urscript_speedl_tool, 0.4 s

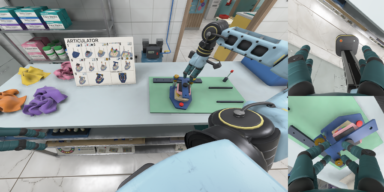R 252 354 440, -5 100 5, -72 0 -70, 24, tips 19 -20 131, 19 20 130, -19 20 131, -19 -20 130. L -344 300 52, 0 100 0, 84 0 55, 112, tips 19 66 131, 19 -66 131, -19 -66 131, -19 66 131. Base. Head -33 50. Camera 513, 0 76 65, 100 0 0

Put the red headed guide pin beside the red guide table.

speedl(in_tool([0.080, -0.246, -0.002, 0.11, -0.44, 0.58]), a=5) # right
rq_move(199) # right
set_thumb([0.000, -0.001, 0.003]) # right
set_index([0.000, 0.004, 0.003]) # right
set_middle([0.000, 0.001, 0.003]) # right
set_ring([0.000, -0.003, 0.003]) # right
speedl(in_tool([-0.001, 0.001, 0.000, 0.00, 0.00, 0.00]), a=5) # left
rq_move(0) # left
set_thumb([0.000, 0.000, 0.000]) # left
set_index([0.000, 0.000, 0.000]) # left
set_middle([0.000, 0.000, 0.000]) # left
set_ring([0.000, 0.000, 0.000]) # left
set_base([0.000, 0.000, 0.000])
set_head([0.00, 0.00])
